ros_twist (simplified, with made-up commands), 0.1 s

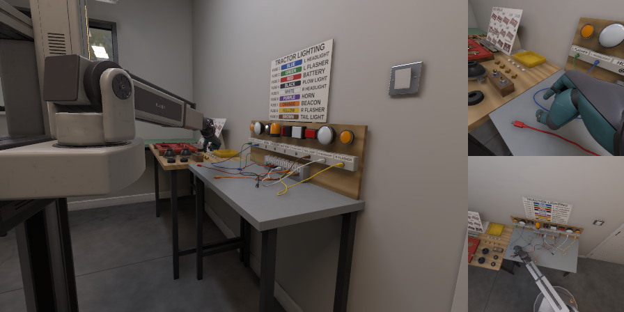R 394 711 882, -24 48 -85, 81 57 10, 11, tips 15 27 122, 15 68 123, 7 37 86, -9 32 78, -18 32 70. Base. Camera 258 -610 1074, 21 96 -17, 98 -21 2

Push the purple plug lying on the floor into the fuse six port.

twist: {linear: {x: -0.005, y: 0.012, z: -0.008}, angular: {x: 0.00, y: 0.00, z: 0.00}}
gripper: {position: 0.011}
thumb: {thumb_x: 0.000, thumb_y: 0.000, thumb_z: 0.000}
index: {index_x: 0.000, index_y: 0.000, index_z: 0.000}
middle: {middle_x: 0.000, middle_y: 0.000, middle_z: 0.000}
ring: {ring_x: 0.000, ring_y: 0.000, ring_z: 0.000}
little: {little_x: 0.000, little_y: 0.000, little_z: 0.000}
cmd_vel: {linear: {x: 0.011, y: -0.044}, angular: {z: 0.00}}
